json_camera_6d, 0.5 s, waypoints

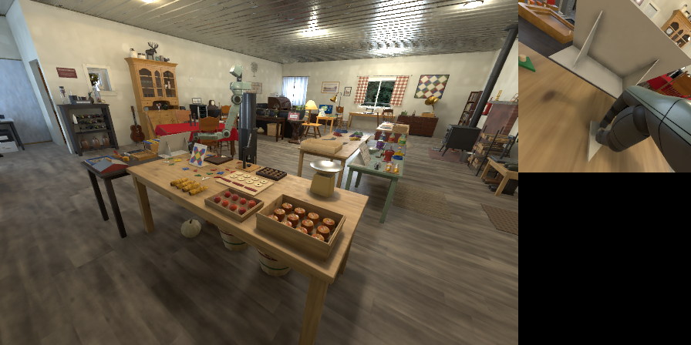R -835 -242 2414, -4 92 38, -70 -30 65, 0, tips 20 44 149, 21 71 150, 8 52 86, -13 48 76. Base. Camera 756, 3 -92 -38
{"arm": {"position": [-0.835, -0.242, 2.414], "rotation": [-0.714, 0.243, -0.657, -0.699, -0.298, 0.650], "gripper": 0.000, "thumb": [0.020, 0.044, 0.149], "index": [0.021, 0.071, 0.150], "middle": [0.008, 0.052, 0.086], "ring": [-0.013, 0.048, 0.076]}, "base": [0.000, 0.000, 0.000]}

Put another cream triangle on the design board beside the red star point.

{"arm": {"position": [-0.803, -0.283, 2.386], "rotation": [-0.520, 0.305, -0.798, -0.853, -0.232, 0.467], "gripper": 0.000, "thumb": [0.020, 0.051, 0.147], "index": [0.022, 0.065, 0.149], "middle": [0.008, 0.053, 0.081], "ring": [-0.013, 0.049, 0.072]}, "base": [0.000, 0.000, 0.000]}
